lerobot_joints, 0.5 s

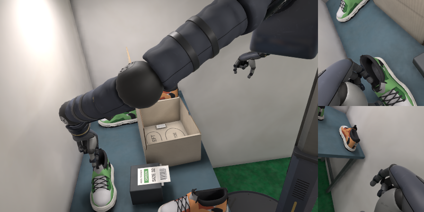R joints -54 54 -5 132 -19 -38 69, 277 -310 199, 14 0 -99, 99 0 14, 37, tips 15 11 124, 15 83 125, 6 44 74, -10 40 66, -21 39 59. L joints 40 59 -64 60 91 -52 -51, 477 498 147, -27 25 -93, -68 63 37, 25, tips 15 -19 124, 16 -74 125, 6 -43 75, -10 -40 66, -21 -39 59. Torso joints 929. Base. Camera -106 789 718, 57 -64 -53, -78 -62 -8
{"right_j1.pos": -53.7, "right_j2.pos": 54.1, "right_j3.pos": -4.6, "right_j4.pos": 131.7, "right_j5.pos": -19.2, "right_j6.pos": -38.1, "right_j7.pos": 68.8, "right_grip.pos": 38, "right_thumb_x.pos": 15.0, "right_thumb_y.pos": 11.2, "right_thumb_z.pos": 123.7, "right_index_x.pos": 15.1, "right_index_y.pos": 82.7, "right_index_z.pos": 125.1, "right_middle_x.pos": 6.4, "right_middle_y.pos": 43.5, "right_middle_z.pos": 74.3, "right_ring_x.pos": -9.8, "right_ring_y.pos": 40.0, "right_ring_z.pos": 65.7, "right_little_x.pos": -21.0, "right_little_y.pos": 38.9, "right_little_z.pos": 59.2, "left_j1.pos": 40.2, "left_j2.pos": 59.1, "left_j3.pos": -64.2, "left_j4.pos": 60.4, "left_j5.pos": 90.8, "left_j6.pos": -52.1, "left_j7.pos": -51.2, "left_grip.pos": 26, "left_thumb_x.pos": 15.2, "left_thumb_y.pos": -19.2, "left_thumb_z.pos": 124.2, "left_index_x.pos": 15.5, "left_index_y.pos": -74.4, "left_index_z.pos": 125.1, "left_middle_x.pos": 6.2, "left_middle_y.pos": -43.4, "left_middle_z.pos": 74.6, "left_ring_x.pos": -10.0, "left_ring_y.pos": -40.1, "left_ring_z.pos": 65.8, "left_little_x.pos": -21.4, "left_little_y.pos": -38.7, "left_little_z.pos": 59.4, "t1.pos": 929.3, "forward.pos": 0.0, "left.pos": 0.0, "turn_left.pos": 0.0}

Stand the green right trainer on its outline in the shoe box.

{"right_j1.pos": -53.8, "right_j2.pos": 54.0, "right_j3.pos": -4.6, "right_j4.pos": 131.7, "right_j5.pos": -19.2, "right_j6.pos": -38.0, "right_j7.pos": 68.8, "right_grip.pos": 39, "right_thumb_x.pos": 14.9, "right_thumb_y.pos": 11.2, "right_thumb_z.pos": 123.7, "right_index_x.pos": 15.2, "right_index_y.pos": 82.5, "right_index_z.pos": 125.1, "right_middle_x.pos": 6.4, "right_middle_y.pos": 43.7, "right_middle_z.pos": 73.7, "right_ring_x.pos": -9.8, "right_ring_y.pos": 40.0, "right_ring_z.pos": 65.7, "right_little_x.pos": -20.7, "right_little_y.pos": 38.8, "right_little_z.pos": 59.1, "left_j1.pos": 38.1, "left_j2.pos": 53.9, "left_j3.pos": -63.3, "left_j4.pos": 52.2, "left_j5.pos": 91.7, "left_j6.pos": -49.4, "left_j7.pos": -56.4, "left_grip.pos": 26, "left_thumb_x.pos": 15.2, "left_thumb_y.pos": -19.0, "left_thumb_z.pos": 124.2, "left_index_x.pos": 15.6, "left_index_y.pos": -74.4, "left_index_z.pos": 124.9, "left_middle_x.pos": 6.1, "left_middle_y.pos": -43.4, "left_middle_z.pos": 74.2, "left_ring_x.pos": -10.1, "left_ring_y.pos": -41.0, "left_ring_z.pos": 66.1, "left_little_x.pos": -21.2, "left_little_y.pos": -38.8, "left_little_z.pos": 59.4, "t1.pos": 929.3, "forward.pos": 0.0, "left.pos": 0.0, "turn_left.pos": 0.0}
